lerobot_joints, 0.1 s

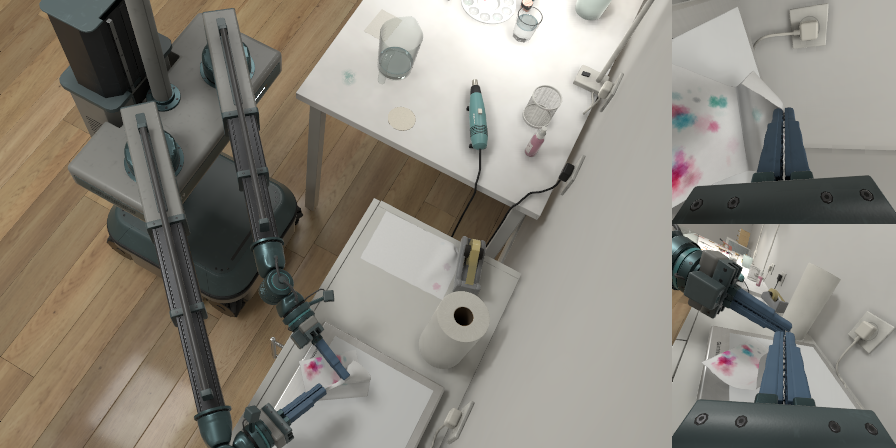R joints 43 190 190 84 -111 68, 709 -486 931, 37 92 -10, 89 -32 33, 1. L joints -48 142 146 -70 -28 -18, 735 -424 917, 92 -36 -16, 15 -6 99, 2. Torso joints 467. Camera 811 -786 2423, -16 40 -90, 87 49 6
{"right_j1.pos": 43.2, "right_j2.pos": 190.1, "right_j3.pos": 190.1, "right_j4.pos": 83.9, "right_j5.pos": -111.0, "right_j6.pos": 68.0, "right_grip.pos": 2, "left_j1.pos": -47.6, "left_j2.pos": 142.0, "left_j3.pos": 146.4, "left_j4.pos": -70.2, "left_j5.pos": -27.9, "left_j6.pos": -17.8, "left_grip.pos": 2, "t1.pos": 466.6}

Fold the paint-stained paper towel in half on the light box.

{"right_j1.pos": 43.7, "right_j2.pos": 194.5, "right_j3.pos": 194.6, "right_j4.pos": 84.3, "right_j5.pos": -111.6, "right_j6.pos": 68.0, "right_grip.pos": 23, "left_j1.pos": -47.5, "left_j2.pos": 142.3, "left_j3.pos": 146.7, "left_j4.pos": -70.5, "left_j5.pos": -28.3, "left_j6.pos": -17.7, "left_grip.pos": 0, "t1.pos": 466.6}
